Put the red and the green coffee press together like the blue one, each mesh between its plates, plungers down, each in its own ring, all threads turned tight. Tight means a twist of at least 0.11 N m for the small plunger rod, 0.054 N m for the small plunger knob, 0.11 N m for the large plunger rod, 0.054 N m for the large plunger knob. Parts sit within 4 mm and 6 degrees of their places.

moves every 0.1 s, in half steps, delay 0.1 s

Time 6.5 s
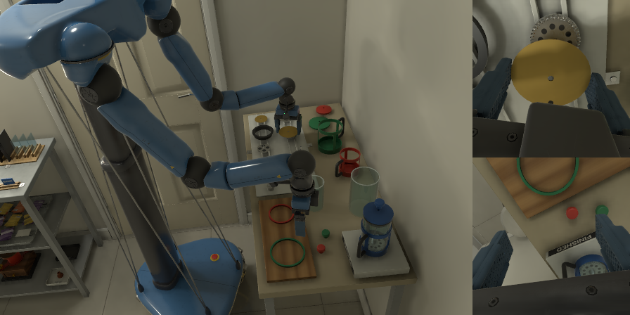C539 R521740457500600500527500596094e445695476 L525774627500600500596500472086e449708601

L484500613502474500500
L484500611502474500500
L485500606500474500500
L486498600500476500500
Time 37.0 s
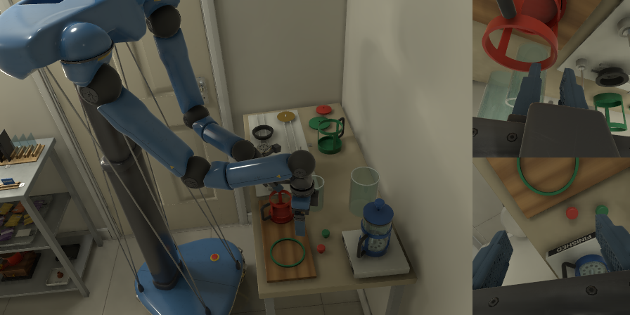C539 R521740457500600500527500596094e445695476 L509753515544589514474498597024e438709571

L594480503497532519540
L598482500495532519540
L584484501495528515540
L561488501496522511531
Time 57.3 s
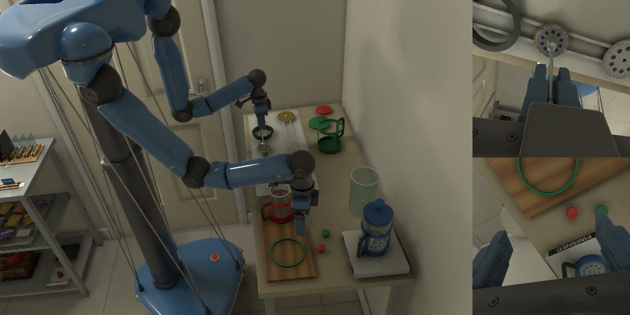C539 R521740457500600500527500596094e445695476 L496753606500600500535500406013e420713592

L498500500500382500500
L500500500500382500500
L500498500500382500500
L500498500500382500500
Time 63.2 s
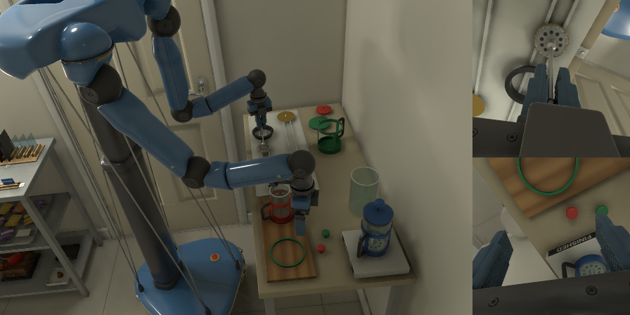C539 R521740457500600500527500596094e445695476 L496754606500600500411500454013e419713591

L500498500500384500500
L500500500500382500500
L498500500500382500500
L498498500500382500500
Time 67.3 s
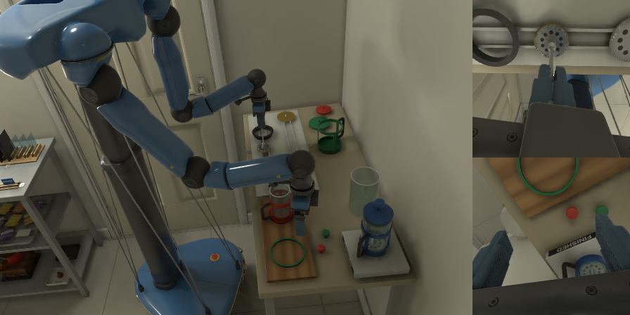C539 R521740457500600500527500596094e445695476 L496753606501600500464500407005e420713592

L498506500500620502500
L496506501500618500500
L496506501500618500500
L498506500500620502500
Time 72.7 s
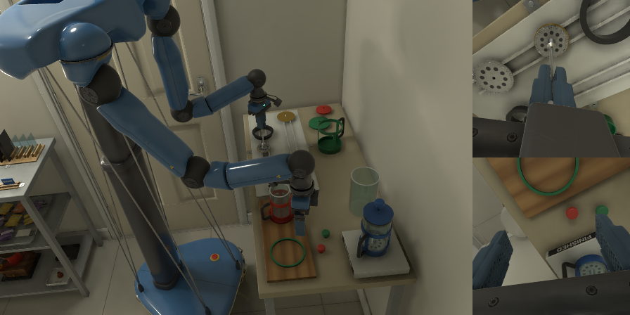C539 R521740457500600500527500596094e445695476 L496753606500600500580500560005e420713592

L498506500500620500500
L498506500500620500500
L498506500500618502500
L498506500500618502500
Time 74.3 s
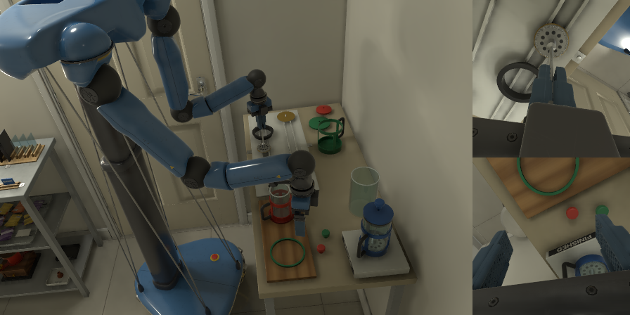C539 R521740457500600500527500596094e445695476 L496753606500600500402500481005e420713592

L498506502500618500500
L498506500500620500500
L500506500500618500500
L500506500500610500510
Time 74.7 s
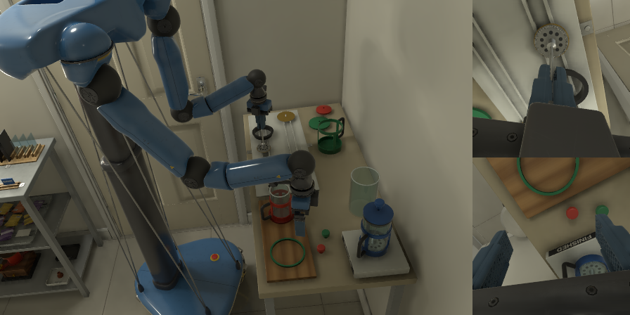C539 R521740457500600500527500596094e445695476 L496753606500600500424500565005e420713592

L500506500500570500508
hold
L500506500500504500500
hold
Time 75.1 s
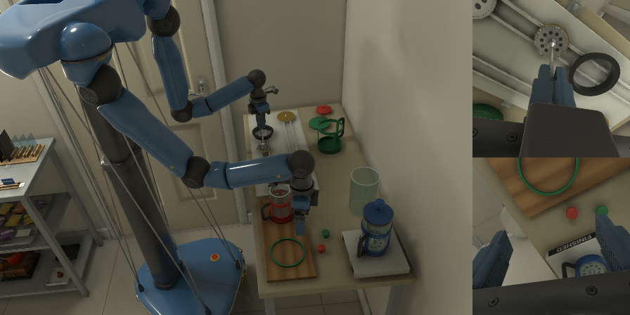C539 R521740457500600500527500596094e445695476 L496754606500600500457500590015e419713591

hold
L498498500500492500500
L498498500500450500500
L500498500500406500500
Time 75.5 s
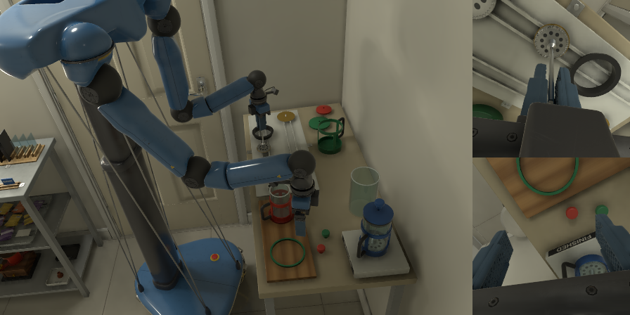C539 R521740457500600500527500596094e445695476 L496754606500600500455500589013e419713591

L500500500500388500500
L500500500500384500500
L500500500500382500500
L500498500500382500500
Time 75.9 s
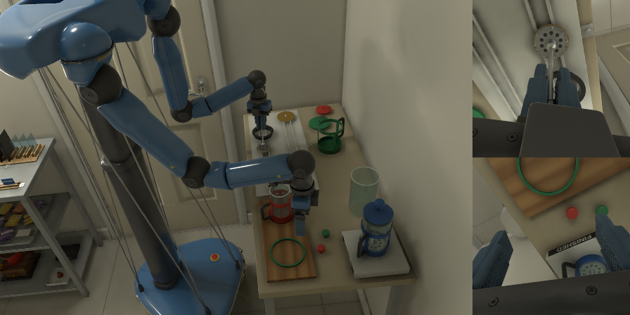C539 R521740457500600500527500596094e445695476 L496754606500600500402500520013e419713591

L500498500500382500500
L500498500500382500500
L500500500500382500500
L500500500500384500500
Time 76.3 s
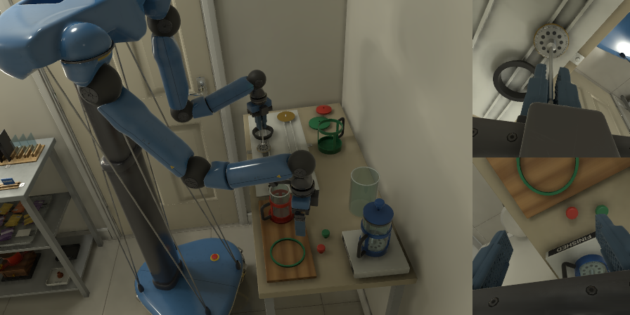C539 R521740457500600500527500596094e445695476 L496754606500600500424500435013e419713591

L500500500500382500500
L500498500500382500500
L498498500500382500500
L498498500500382500500
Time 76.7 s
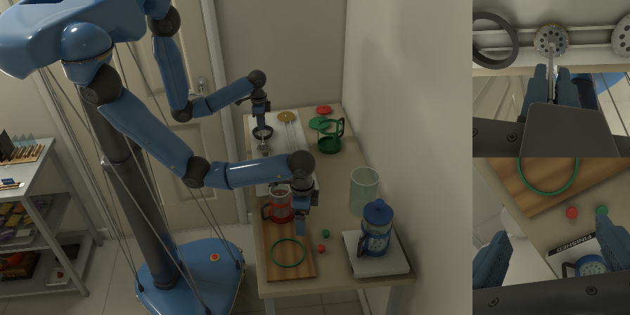C539 R521740457500600500527500596094e445695476 L496754606500600500503500400013e419713591

L500500500500382500500
L500500500500384500500
L500498500500384500500
L500498500500382500500
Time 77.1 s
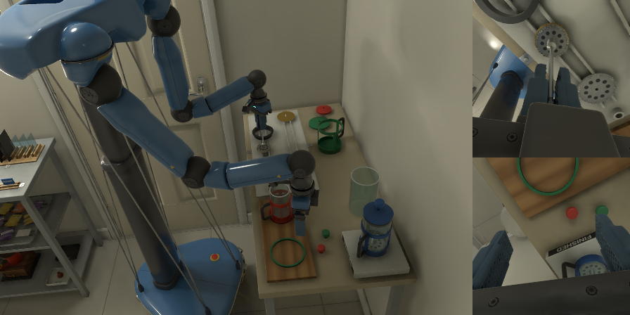C539 R521740457500600500527500596094e445695476 L496754606500600500580500440013e420713592

L500500500500382498500
L500500500500382498500
L498498500500384500500
L500498500500384500500
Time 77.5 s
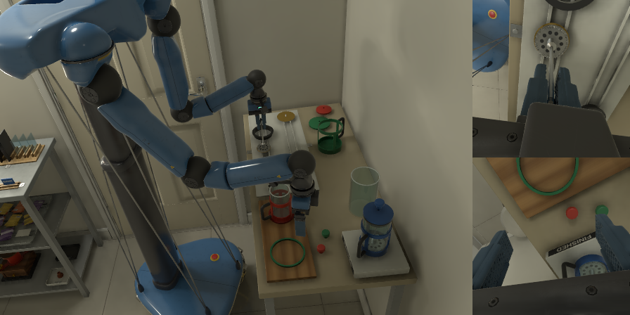C539 R521740457500600500527500596094e445695476 L496754606500600500597500525013e419713591

L500498500500382500500
L500500500500382500500
L500500500500382500500
L500498500500390500487
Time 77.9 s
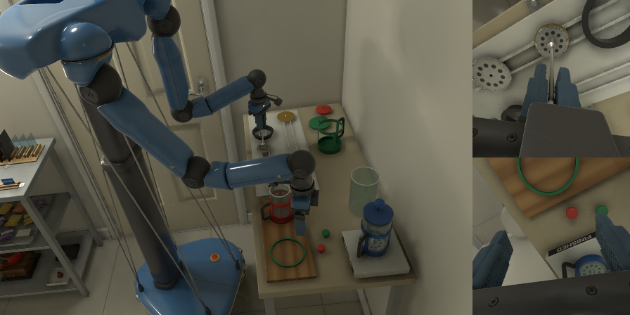C539 R521740457500600500527500596094e445695476 L496754606500600500551500586013e419713591

L500498500500432500500
L500500500500476500500
hold
hold
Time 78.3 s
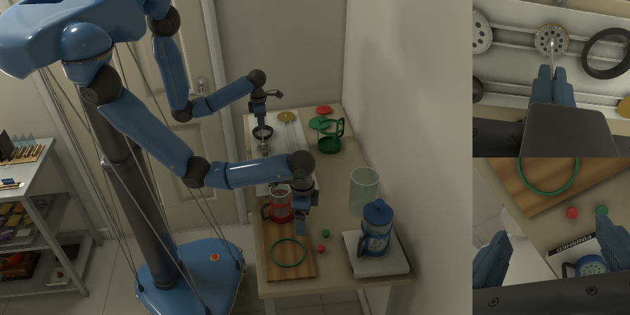C539 R521740457500600500527500596094e445695476 L496753606500600500500500600005e420713592

hold
L498504500500550500500
L498506500500600500500
L498506500500618500500
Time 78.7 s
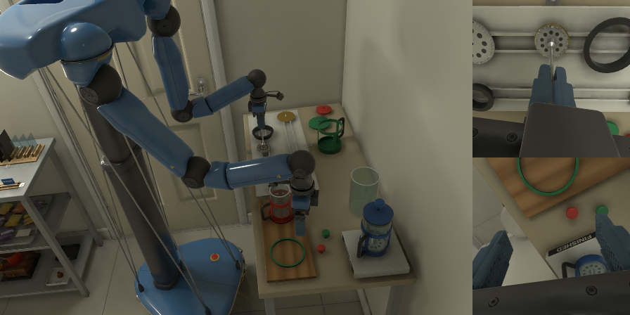C539 R521740457500600500527500596094e445695476 L496753606500600500526500597005e420713592

L500506500500620500500
L500506502500618500500
L500506502500618500500
L500506500500618500500
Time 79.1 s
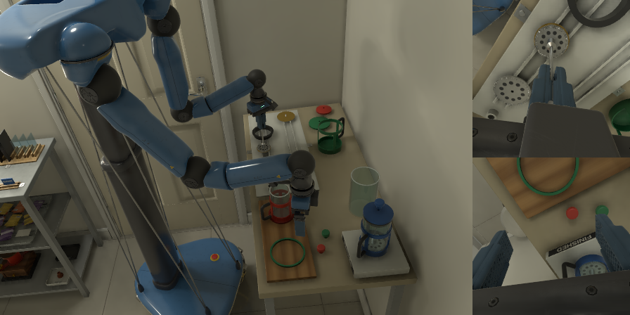C539 R521740457500600500527500596094e445695476 L496753606500600500595500530005e420713591

L498506500500620500500
L498506500500620500500
L500506500500620500500
L500506500500618502500
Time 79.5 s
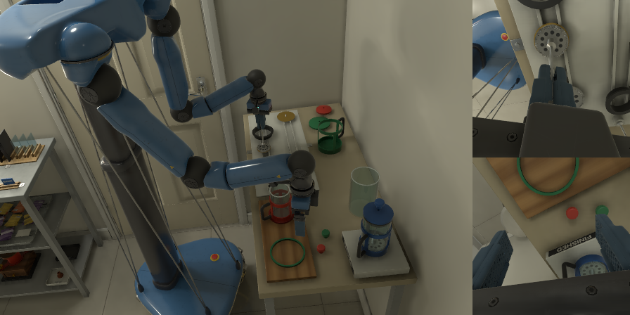C539 R521740457500600500527500596094e445695476 L496753606501600500583500444005e419713591

L500506500500618502500
L498506500500618500500
L498506500500620500500
L500506500500620500500
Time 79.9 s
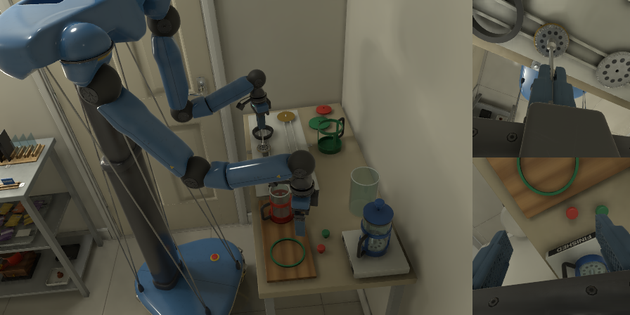C539 R521740457500600500527500596094e445695476 L496753606500600500508500400005e419713591

L500506502500620502500
L500506500500618500500
L498506500500618500500
L498506500500620500500
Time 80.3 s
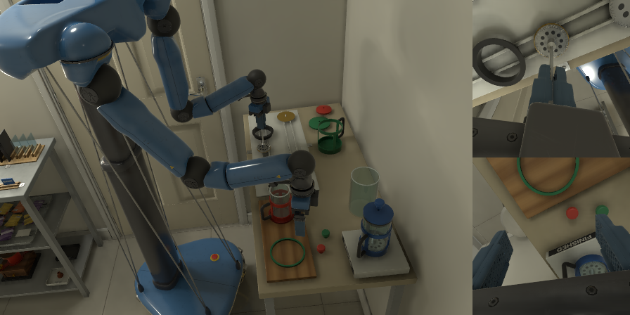C539 R521740457500600500527500596094e445695476 L496754606500600500427500432005e419713591

L500506500500620500500
L500506500500618500500
L498506500500618500500
L498506500500620500500
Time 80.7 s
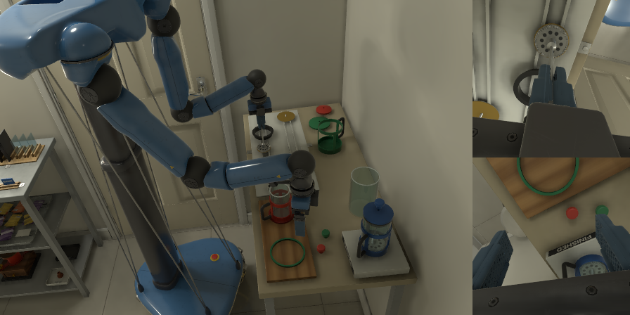C539 R521740457500600500527500596094e445695476 L496754606500600500400500503005e420713592

L500506500500620500500
L500506500500618500500
L498506500500610500500
L498506500500570500500
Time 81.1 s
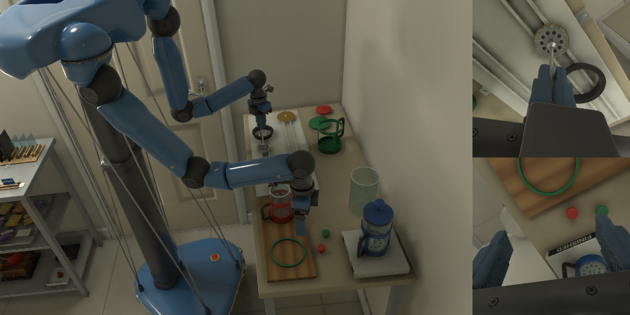C539 R521740457500600500527500596094e445695476 L496754606500600500447500585006e419713591

L500506500500526500500
hold
hold
L500504500
L500502500500500500519
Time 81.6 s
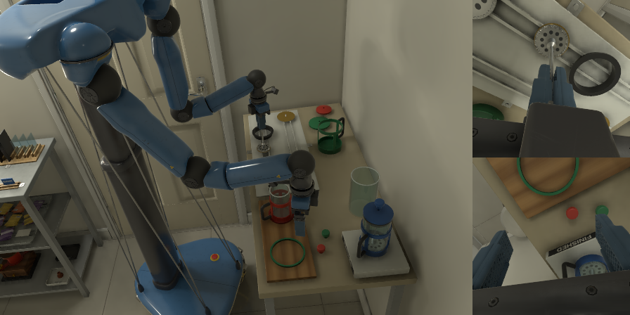C539 R521740457500600500527500596094e445695476 L496754606500600500457500590005e419713591

hold
hold
hold
L498500500
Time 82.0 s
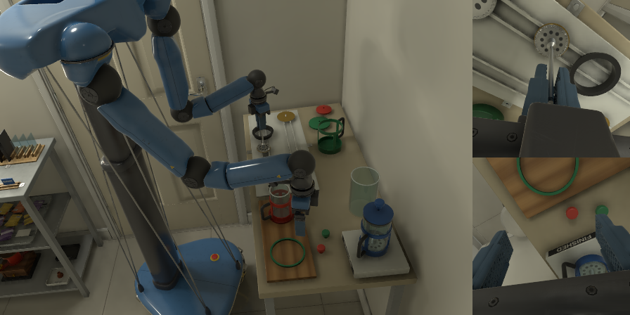C539 R521740457500600500527500596094e445695476 L496754606500600500457500590024e419713591

hold
L503496504
L523488512502500498500
L540472519506496489500
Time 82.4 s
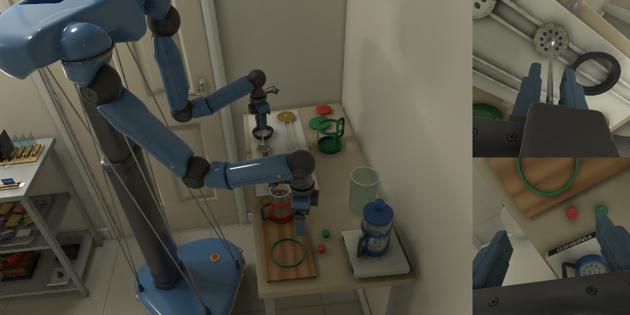C539 R521740457500600500527500596094e445695476 L498753607501600500457500590024e421713592

L533438516515490473500
L516404507524486455516
L497386496526482442500
L479392488524482441500
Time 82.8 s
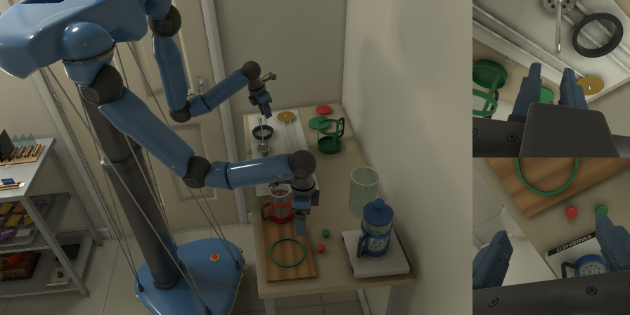C539 R521740457500600500527500596094e445695476 L503734609530594517448501585024e412712591

L460460479519486458500
L450534473511490480500
L462556479504494501500
L478542490499496514500
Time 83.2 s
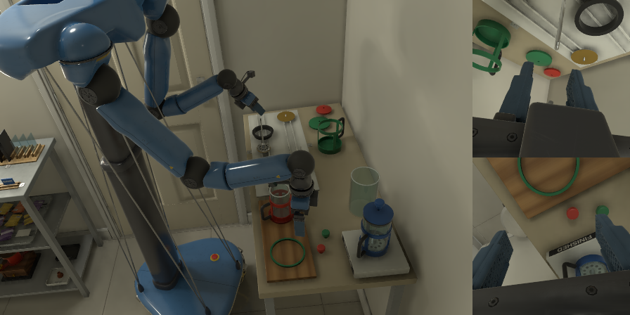C539 R520739457500600500527500596094e445695476 L493734604544585529441503581040e392707595

L491522496497498515500
hold
hold
hold
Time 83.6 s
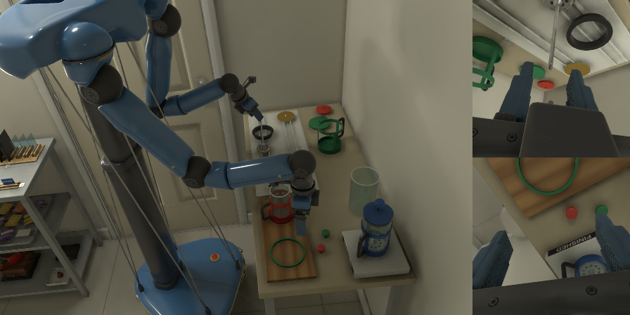C539 R521740457500600500527500596094e445695476 L493737603538588528441500580040e394708595

hold
hold
L509520506
L516538511
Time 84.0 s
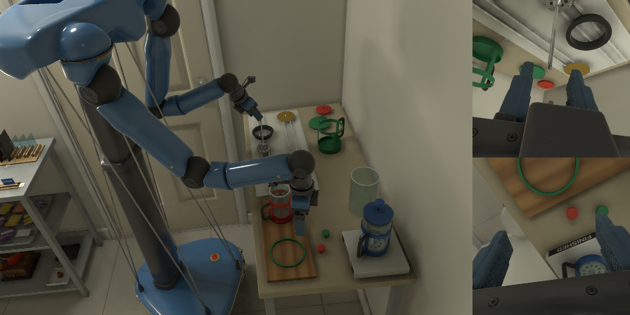C539 R521740457500600500527500596094e445695476 L493739604538588528441500580040e394708595

L516538511
L514532510
L512530510
L510526508
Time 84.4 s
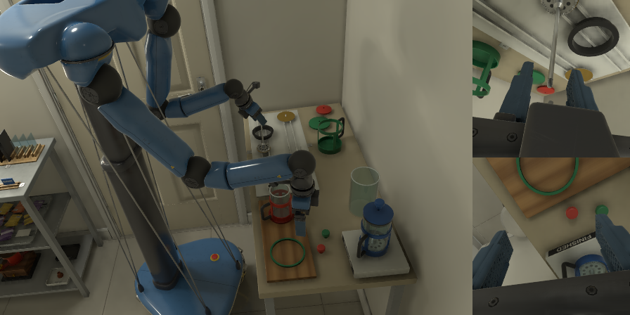C539 R521740457500600500527500596094e445695476 L496747606538588528441500580040e395709593

L507514505
L502504502
hold
L500500500502500500460
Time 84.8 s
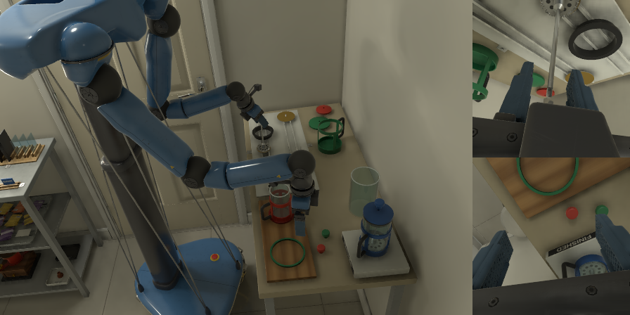C539 R521740457500600500527500596094e445695476 L497749607538588528441500580040e396709593

hold
hold
hold
hold
